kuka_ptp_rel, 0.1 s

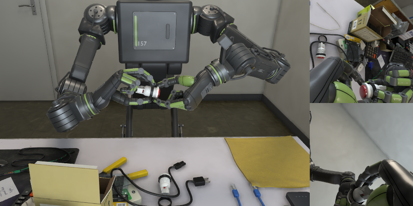R joints 41 15 -20 69 -44 83 84, 496 -27 234, 0 97 -22, -30 21 93, 29, tips 15 25 124, 24 68 125, 6 69 126, -9 41 58, -21 40 53. L joints 60 37 -53 96 99 -58 84, 499 2 230, -34 -93 -14, -74 17 65, 14, tips 16 -27 124, 16 -68 125, 7 -45 63, -10 -43 56, -22 -42 51. Torso joints 355. Camera 1144 -31 499, -91 3 -42, 3 100 1

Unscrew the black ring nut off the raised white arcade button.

R: PTP_REL {A1 -1.93, A2 0.62, A3 0.00, A4 2.67, A5 0.54, A6 -4.24, A7 4.12}
R: GRIP(38.0)
R: SET_thumb({thumb_x 0.8, thumb_y -2.7, thumb_z 0.2})
R: SET_index({index_x 0.0, index_y 2.3, index_z 0.1})
R: SET_middle({middle_x 0.0, middle_y 2.6, middle_z 0.3})
L: PTP_REL {A1 -1.17, A2 1.18, A3 0.10, A4 2.95, A5 -4.03, A6 3.64, A7 -0.35}
L: GRIP(0.3)
